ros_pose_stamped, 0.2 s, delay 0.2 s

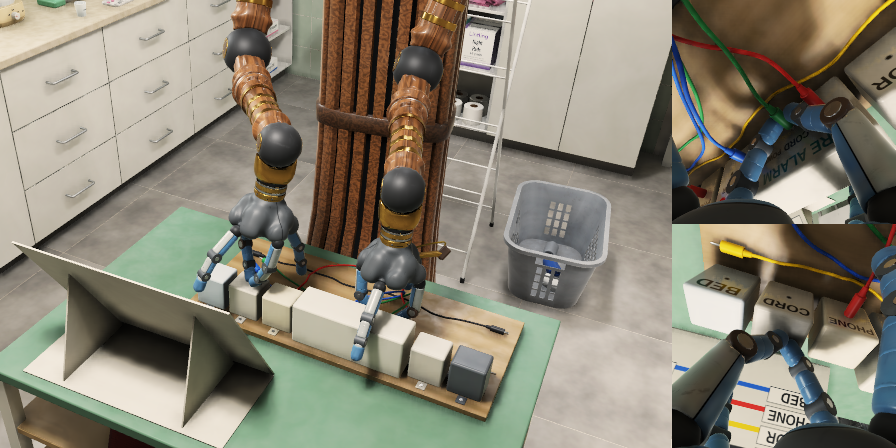R 649 -87 956, 16 -13 -98, 63 77 0, 0, tips 0 -7 179, 116 0 177, 0 7 179, -115 0 177. L 643 180 908, 13 -1 -99, 14 99 0, 6, tips 0 13 178, 140 0 161, 2 -13 178, -140 0 161. Camera 1743 361 1854, -81 -21 -55, -28 96 5
right_pose: {position: {x: 0.6490, y: -0.0874, z: 0.9556}, orientation: {x: 0.335, y: 0.936, z: -0.035, w: 0.099}}
right_gripper: {position: 0.0000}
right_thumb: {thumb_x: 0.0000, thumb_y: -0.0069, thumb_z: 0.1787}
right_index: {index_x: 0.1160, index_y: 0.0000, index_z: 0.1771}
right_middle: {middle_x: -0.0001, middle_y: 0.0074, middle_z: 0.1786}
right_ring: {ring_x: -0.1149, ring_y: 0.0000, ring_z: 0.1767}
left_pose: {position: {x: 0.6428, y: 0.1801, z: 0.9083}, orientation: {x: 0.070, y: 0.996, z: -0.003, w: 0.063}}
left_gripper: {position: 0.0056}
left_thumb: {thumb_x: 0.0000, thumb_y: 0.0127, thumb_z: 0.1776}
left_index: {index_x: 0.1398, index_y: -0.0001, index_z: 0.1606}
left_middle: {middle_x: 0.0023, middle_y: -0.0125, middle_z: 0.1778}
left_ring: {ring_x: -0.1399, ring_y: 0.0003, ring_z: 0.1608}

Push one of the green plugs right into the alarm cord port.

right_pose: {position: {x: 0.6478, y: -0.0871, z: 0.9432}, orientation: {x: 0.335, y: 0.936, z: -0.033, w: 0.098}}
right_thumb: {thumb_x: 0.0000, thumb_y: -0.0009, thumb_z: 0.1755}
right_index: {index_x: 0.1158, index_y: 0.0000, index_z: 0.1772}
right_middle: {middle_x: 0.0000, middle_y: -0.0020, middle_z: 0.1735}
right_ring: {ring_x: -0.1150, ring_y: 0.0000, ring_z: 0.1766}
left_pose: {position: {x: 0.6460, y: 0.1780, z: 0.9079}, orientation: {x: 0.070, y: 0.995, z: -0.003, w: 0.066}}
left_gripper: {position: 0.0059}
left_thumb: {thumb_x: 0.0000, thumb_y: 0.0140, thumb_z: 0.1778}
left_index: {index_x: 0.1400, index_y: -0.0001, index_z: 0.1604}
left_middle: {middle_x: 0.0024, middle_y: -0.0137, middle_z: 0.1779}
